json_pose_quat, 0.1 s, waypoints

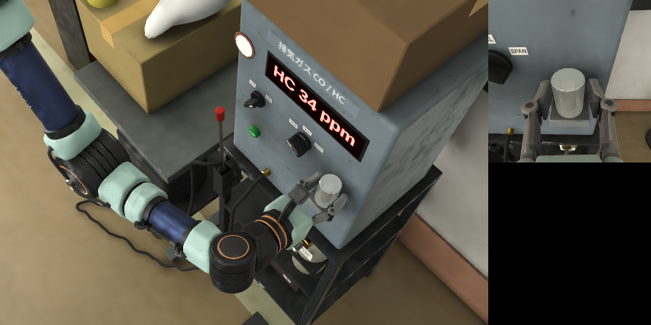R 316 -449 903, 97 4 -24, 4 -100 0, 46. Base. Camera -128 -679 1794, 36 35 -86, 76 -65 5
{"arm": {"position": [0.316, -0.449, 0.903], "rotation": [0.011, -0.786, -0.016, -0.618], "gripper": 0.046}, "base": [0.000, 0.000, 0.000]}

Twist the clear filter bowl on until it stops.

{"arm": {"position": [0.315, -0.450, 0.902], "rotation": [0.081, -0.782, -0.102, -0.610]}}
